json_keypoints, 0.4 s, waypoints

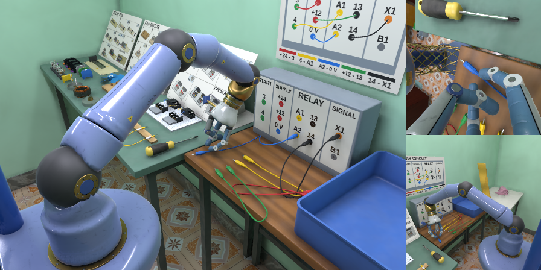R 518 161 36, -48 19 -85, 79 -31 -52, 28, tips 0 28 102, 16 10 147, -16 10 147. Base. Camera -34 -523 582, 53 68 -50, 78 -62 -2
{"arm": {"points": [575.9, 138.3, 138.6, 498.7, 168.9, 48.8, 537.0, 153.9, 23.7], "thumb": [0.0, 28.2, 102.2], "index": [16.4, 9.7, 146.5], "middle": [-16.4, 9.6, 146.6]}, "base": [0.0, 0.0, 0.000]}

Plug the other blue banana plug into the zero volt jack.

{"arm": {"points": [565.4, 142.8, 120.0, 488.1, 173.3, 30.1, 526.5, 158.3, 5.0], "index": [16.3, 9.7, 146.6], "middle": [-17.1, 9.8, 146.7]}}
